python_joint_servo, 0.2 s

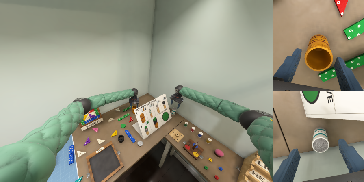R joints 71 39 -83 69 78 -79 78, 943 -338 953, 0 0 -100, 73 68 0, 69. L joints 69 22 -87 64 75 -77 43, 944 112 892, -1 0 -100, 0 100 0, 60. Torso joints 865. Base. Camera 159 6 1644, 83 8 -55, 10 -100 0
right.servo_j([1.234, 0.682, -1.456, 1.213, 1.354, -1.378, 1.359])
right.gripper.move(0.069)
left.servo_j([1.206, 0.393, -1.519, 1.115, 1.301, -1.340, 0.746])
left.gripper.move(0.060)
torso.move(0.865)
base.move(0.000, 0.000, 0.000)

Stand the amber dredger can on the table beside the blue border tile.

right.servo_j([1.234, 0.683, -1.455, 1.215, 1.354, -1.379, 1.361])
left.servo_j([1.197, 0.386, -1.529, 1.098, 1.299, -1.320, 0.741])
